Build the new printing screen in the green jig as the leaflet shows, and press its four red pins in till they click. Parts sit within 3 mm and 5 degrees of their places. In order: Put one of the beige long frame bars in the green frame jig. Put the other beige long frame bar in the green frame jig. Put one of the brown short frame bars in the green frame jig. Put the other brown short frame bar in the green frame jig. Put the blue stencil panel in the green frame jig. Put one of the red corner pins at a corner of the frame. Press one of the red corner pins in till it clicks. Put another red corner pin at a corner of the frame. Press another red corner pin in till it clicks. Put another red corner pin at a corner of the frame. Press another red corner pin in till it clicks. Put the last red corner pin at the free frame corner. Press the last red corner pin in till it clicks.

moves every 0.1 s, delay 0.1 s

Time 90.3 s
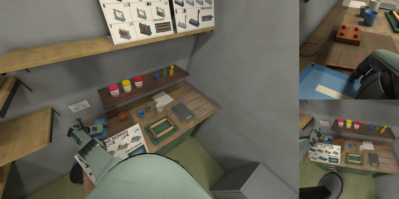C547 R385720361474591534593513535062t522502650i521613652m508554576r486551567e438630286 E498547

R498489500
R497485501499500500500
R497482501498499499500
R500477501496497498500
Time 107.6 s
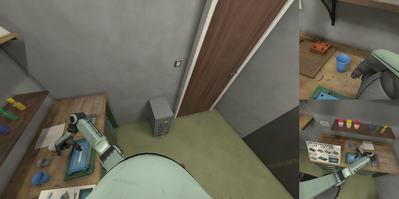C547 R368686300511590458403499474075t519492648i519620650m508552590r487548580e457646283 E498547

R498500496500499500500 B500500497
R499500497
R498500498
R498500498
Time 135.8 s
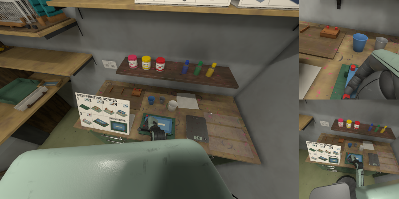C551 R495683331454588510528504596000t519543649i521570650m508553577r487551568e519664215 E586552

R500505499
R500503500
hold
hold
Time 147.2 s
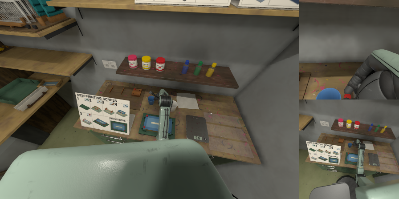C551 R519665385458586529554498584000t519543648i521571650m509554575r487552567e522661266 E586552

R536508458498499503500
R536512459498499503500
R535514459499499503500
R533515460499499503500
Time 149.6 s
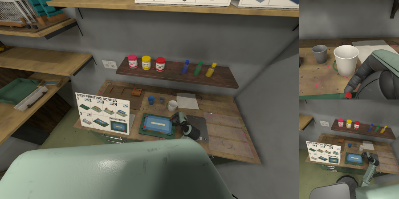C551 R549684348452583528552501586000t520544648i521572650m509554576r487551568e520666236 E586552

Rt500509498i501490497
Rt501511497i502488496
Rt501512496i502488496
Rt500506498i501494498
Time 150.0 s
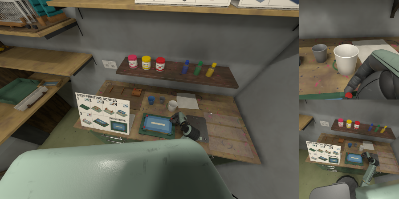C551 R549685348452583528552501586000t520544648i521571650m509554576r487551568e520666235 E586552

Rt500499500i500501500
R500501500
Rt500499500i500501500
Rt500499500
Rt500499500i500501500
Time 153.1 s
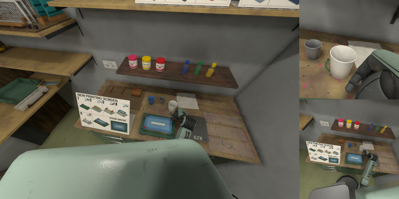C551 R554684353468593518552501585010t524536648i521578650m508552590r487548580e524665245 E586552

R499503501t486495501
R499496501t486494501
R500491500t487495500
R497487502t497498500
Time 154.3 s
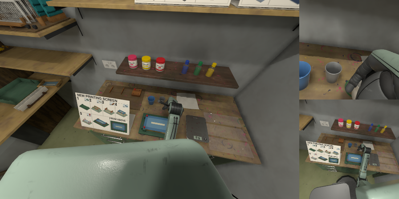C551 R534671372469593520553500585012t519534649i521578650m508552590r487548580e524662260 E586552

R464500537502500501500
R464502537502501501500
R464504536502501502500
R464505535503501502500
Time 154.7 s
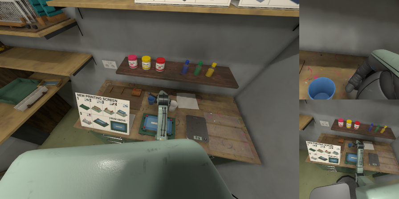C551 R517671388468592521553499585012t519535649i521578650m508552590r487548580e520659271 E586552

R465506535503501502500
R465508535503501502500
R465509536503501503500
R465510535503501503500
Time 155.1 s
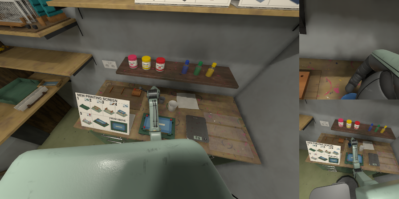C551 R501674404465591524554498584012t519535649i521578650m508552590r487548580e515654282 E586552

R465510535503502503500
R465511535503502504500
R465511534503502505500
R467511532503503505500
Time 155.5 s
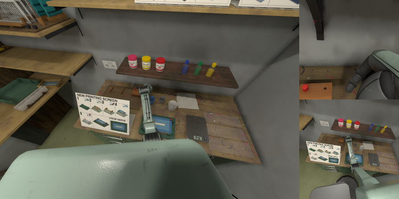C551 R484678420461588528556499583012t519535649i521578650m508552590r487548580e508646293 E586552

R469509529502504505500
R472508526502504505500
R476505522501504506500
R481503516499504506500
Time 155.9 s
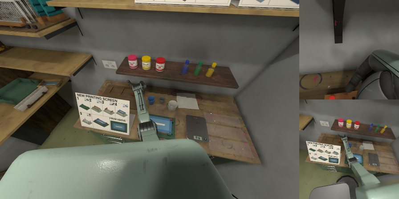C551 R471682431456585531559501581012t519535649i521578650m508552590r487548580e501635305 E586552

R491501509
hold
hold
hold
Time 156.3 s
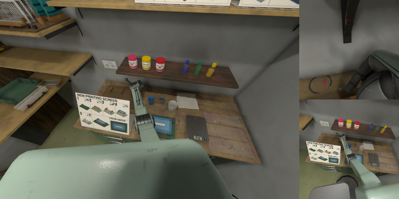C551 R464683437453582532562505578012t519535649i521578650m508552590r487548580e498628310 E586552

hold
hold
R501507501500501500500
R502514501
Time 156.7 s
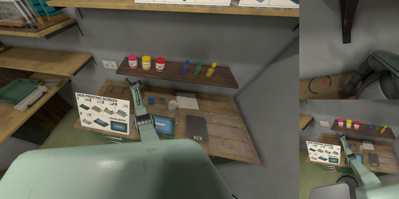C551 R464683437453582532562505578012t519535649i521578650m508552590r487548580e498628310 E586552

R501514500
R501510500501500500500
hold
R501502499
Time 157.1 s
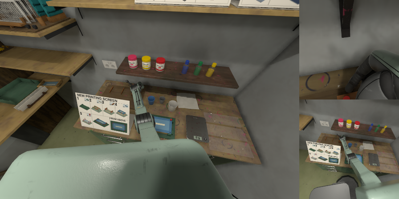C551 R464689438453582533563505578012t519535649i521578650m508552590r487548580e497626311 E586552

R500500499
hold
Rt501502500i500498500
Rt500505500i500495500
hold
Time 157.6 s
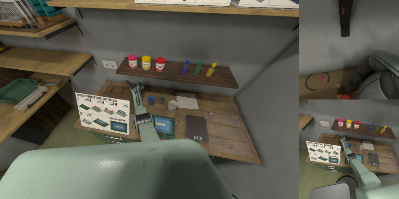C551 R464689438453582533563505578011t519535649i521578650m508552590r487548580e497627311 E586552

Rt500505500i500495500
Rt500505500i500499500
Rt500505500i500501500
Rt500502499i500497499
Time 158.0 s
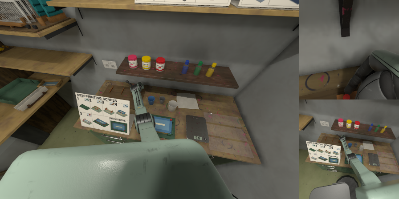C551 R464689438453582533563505578004t519540649i521573650m508553590r487548580e497627311 E586552

Rt501507497i502490497m500500497r500501497
Rt501512496i502485496m500499496r500500496
Rt501514495i502485495
R500499500i502487496m500500496r500500497
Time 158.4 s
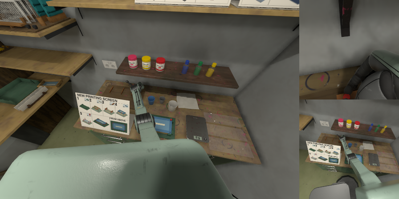C551 R464689438453582533563505578000t520542648i522571650m508553587r487549578e497627311 E586552

R500495500t502515495m500500496r500500497
R500491500m500500496r500500497
R500487499m500500496r500500497
R502483499t502514496m500500496r500501497
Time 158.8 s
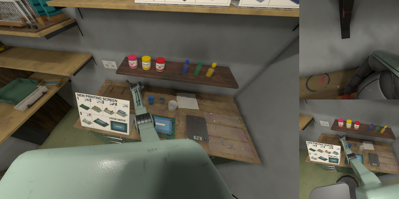C551 R465687438453582533563505578000t519543648i522570650m508552583r487548574e497627311 E586552

R510485492502500500500
R518491484503499499500m500500497r500501497
R522495475502500499500
R523493470500502499500m500501497r500501497
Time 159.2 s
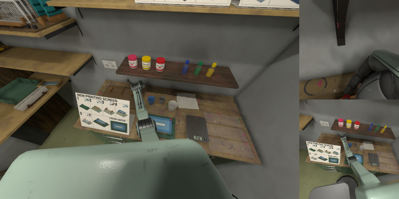C551 R469681434454581535563502578000t519543648i522570650m508552579r487549571e501635305 E586552

R522493466498504499500
R523492461497506499500
R525493456496508499500m500501499r500502499
R527492454495509498500
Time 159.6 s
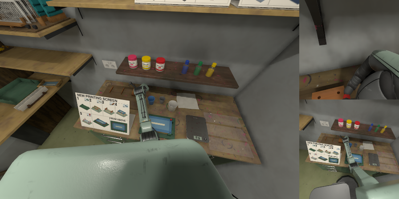C551 R479678420457583537567502574000t519543648i522570650m508553576r487550568e505647291 E586552

R527492452494510498500
R526493452494512498500
R525494452495513498500
R526494452495514498500
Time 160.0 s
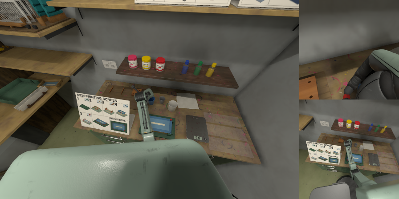C551 R491674399465586537578505562001t519543648i522570650m508554575r487552567e508656277 E586552

R526495452495515498500
R526496452495516498500
R527497452496517498500
R527498452497517498500
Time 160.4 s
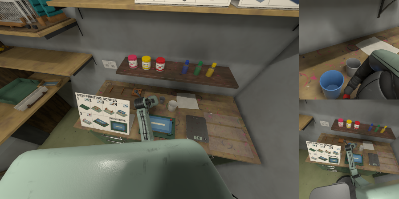C551 R504672378476589539590506542001t519543648i522570650m508554575r487552567e510661265 E586552

R528499452498517498500
R529500452499517498500
R529501453500517498500
R530502454502517499500t503514496
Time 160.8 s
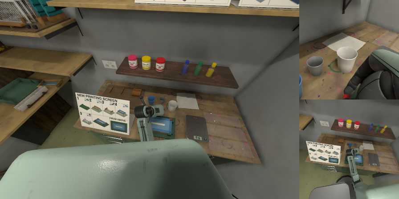C551 R517671357488590542598504518001t519543648i522570650m508554575r487552567e514664252 E586552

R531504454503517499500
R532506454504517499500
R533507456505516499500
R531509460505514499500
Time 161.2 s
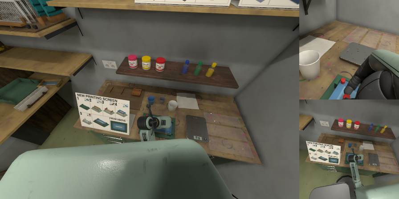C551 R531672337500587549600504493001t520543648i522571650m508554575r487552567e518666235 E586552

R527511466505512499500
R520512476505510499500
R513511485504508500500
R506506493502505500500
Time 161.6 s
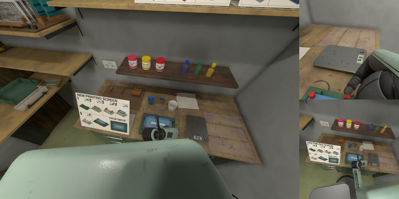C551 R543676323510583555597505476001t520543648i522571650m508554575r487552567e521665219 E586552

hold
hold
hold
R498502500499500497500
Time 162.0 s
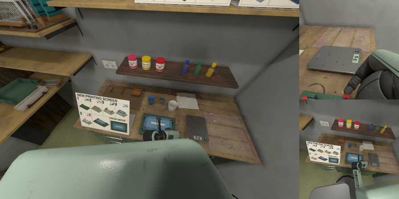C551 R545678321512582556596505472001t520543648i522571650m508554575r487552567e522665216 E586552

R496504501499500495500
R497504501499500497500
R499505500
R500506500
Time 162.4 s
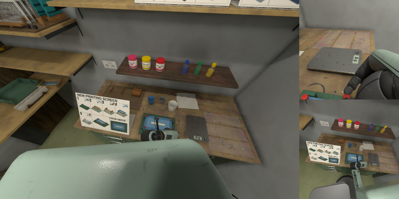C551 R544679322516582555596500472001t520543648i522571650m508554575r487552567e523665217 E586552

R500507500
R500508500
R500509500
R500508500
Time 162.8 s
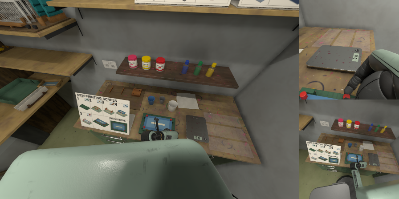C551 R544682322516582555596500472001t520543648i522571650m508554575r487552567e523664216 E586552

R500507499
R500505500
R500503500
hold
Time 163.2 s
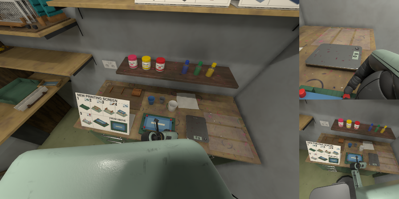C551 R544685322516582555596500472001t520543648i522571650m508554575r487552567e523664215 E586552

hold
R500500500
hold
hold
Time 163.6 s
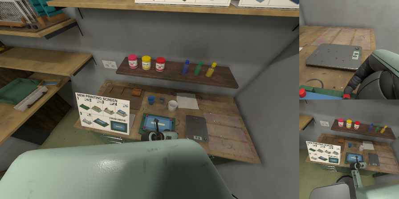C551 R544685322516582555596500472001t520543648i522571650m508554575r487552567e523664215 E586552

hold
Rt502512496i501488496
Rt501505499i501495499
Rt500499500i501500500
Ri500501500
Rt500499500
Ri499501500
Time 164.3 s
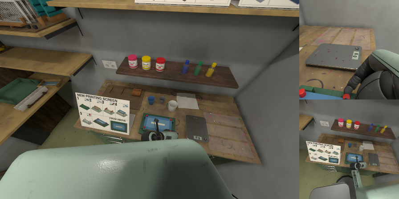C551 R544684321516582555596501472003t520541649i522572650m508554575r487552567e523664215 E586552

Rt500498500i499502500
Rt500494500i499506500m500500502r500499502
Rt500493500i499506500m500499506r500498506
Rt500495500i500504500m500496507
R500499500t500498500i500501500m500500506r500499506
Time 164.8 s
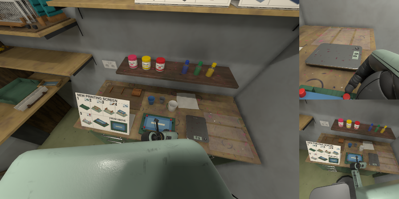C551 R544685321516582555596501472008t520537649i521576650m508554576r487552568e523664215 E586552

R500492501497500501500m500500503r500499506
R500482501493500502500m500500503r500499506
R505484501491500503500m500500503r500499505
R511494500490500503500
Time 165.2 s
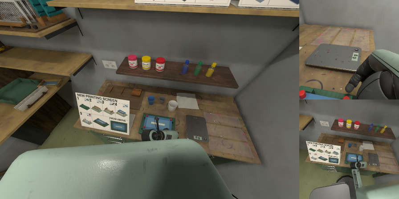C551 R544681322514585551596501472012t520534649i521578650m508552584r487549577e522665219 E586552

R515498498489500503500m500500503
R515499498490500503500m500500503
R510503498493500502500
R503508499m499501502
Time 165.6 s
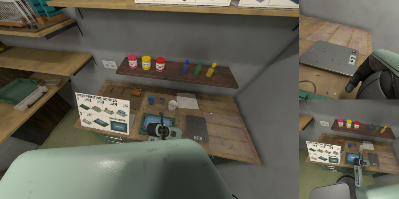C551 R550679321510592537596501472012t520534649i521578650m508552587r487549580e519666227 E586552

R500508500
R499508499
R499509499m500500501
R500511500t498499500
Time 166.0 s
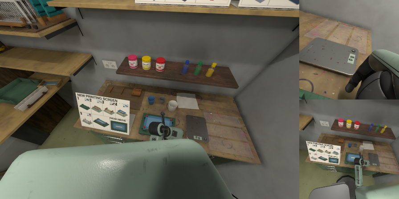C551 R550681320509593535596501472011t521536648i521578650m508553589r487549580e519666227 E586552

R500512501
R500512500t497498501
R500512500t497498501
R500513500t496497501
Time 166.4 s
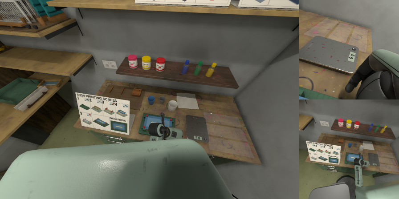C551 R550683320509593536596502472010t522536648i521578650m508553590r487549580e519666226 E586552

R501514501t494496501
Rt493496501
Rt492495501
hold
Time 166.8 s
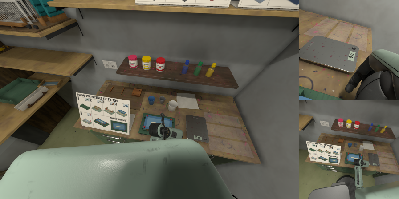C551 R550684320508593536596503472009t523537648i521578650m508553590r487549580e520666226 E586552

R501513501t491492502i500501500
R502508502t490488502i499505500
R502501503t490482501i499508500
R502495503t490477500i499511500
R500490502t491474499i499511500
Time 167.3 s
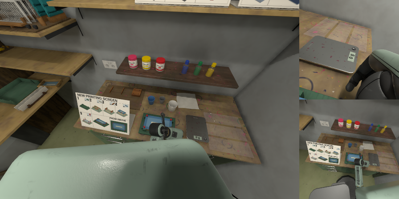C551 R550683320508593536596502472016t520533649i520582650m508553590r487549580e519666226 E586552

R500485501500499498500t501489499i499510500
R501483502500496497500t506500500
R504479507499492496500t507506500i500503500
R506475513498488495500
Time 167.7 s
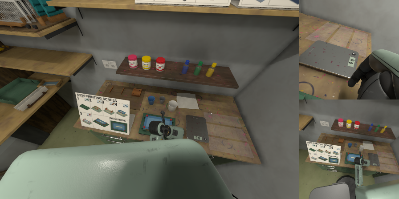C551 R551677321510593535597499475043t515511648i519595650m508553590r487549580e519666229 E586552

R506473516498487495500
R505473517498486494500
R505472517498486494500
R505472516498487495500
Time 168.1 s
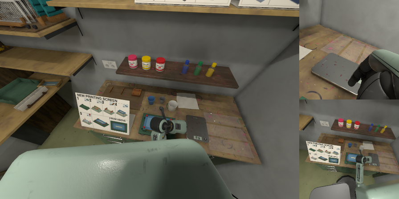C551 R553666327510594534599491494039t519516648i519595650m508553590r487549580e519666235 E586552

R504477513498489495500
R503483511499491496500
R502490507500494498500
hold
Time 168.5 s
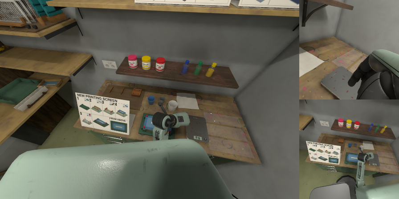C551 R555655333511594533598485512039t519516648i519595650m508553590r487549580e519666243 E586552

hold
R500500499
hold
hold
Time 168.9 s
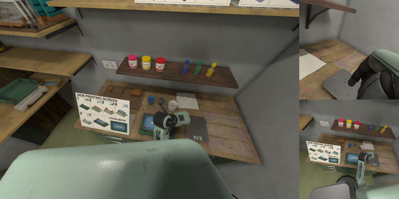C551 R555654334511594533598484514039t519516648i519595650m508553590r487549580e519666244 E586552

hold
hold
hold
hold
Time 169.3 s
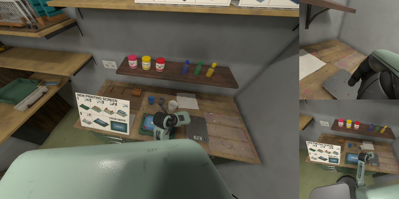C551 R555654334511594533598484514039t519516648i519595650m508553590r487549580e519666244 E586552

hold
hold
